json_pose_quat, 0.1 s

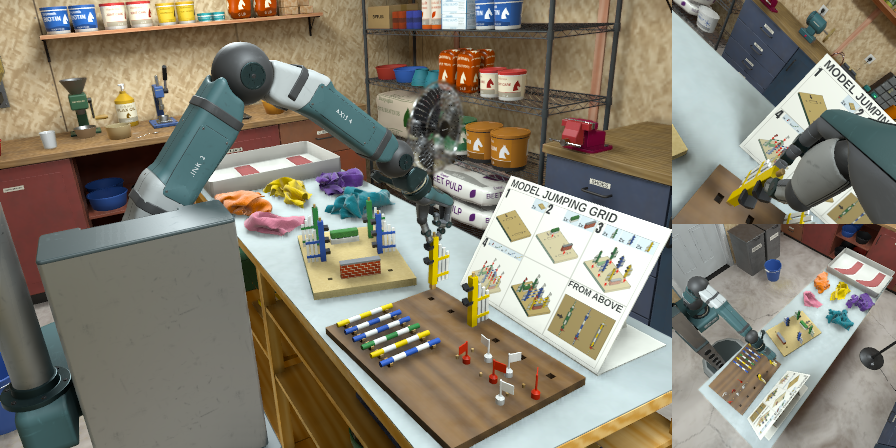R 139 -619 186, 4 0 -100, 5 -100 0, 2, tips 15 34 124, 16 58 125, 6 44 64. Base. Camera -809 25 684, 85 -37 -37, -42 -91 -7
{"arm": {"position": [0.139, -0.619, 0.186], "rotation": [0.000, -1.000, -0.026, -0.018], "gripper": 0.002, "thumb": [0.015, 0.034, 0.124], "index": [0.016, 0.058, 0.125], "middle": [0.006, 0.044, 0.064]}, "base": [0.000, 0.000, 0.000]}

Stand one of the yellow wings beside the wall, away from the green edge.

{"arm": {"position": [0.106, -0.618, 0.231], "rotation": [0.000, -1.000, -0.002, -0.017], "gripper": 0.000, "thumb": [0.017, 0.049, 0.118], "index": [0.019, 0.043, 0.119], "middle": [0.006, 0.044, 0.063]}}
